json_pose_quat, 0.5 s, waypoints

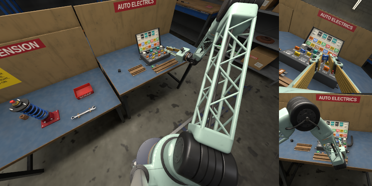R 1033 -205 995, 83 54 -16, 56 -78 28, 28. Base. Camera 51 203 1585, 57 -5 -82, -9 -100 0
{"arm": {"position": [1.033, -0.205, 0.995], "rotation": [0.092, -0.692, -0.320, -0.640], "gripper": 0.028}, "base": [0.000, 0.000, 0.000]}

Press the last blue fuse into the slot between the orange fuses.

{"arm": {"position": [1.047, -0.182, 0.942], "rotation": [0.165, -0.709, -0.179, -0.662], "gripper": 0.018}}
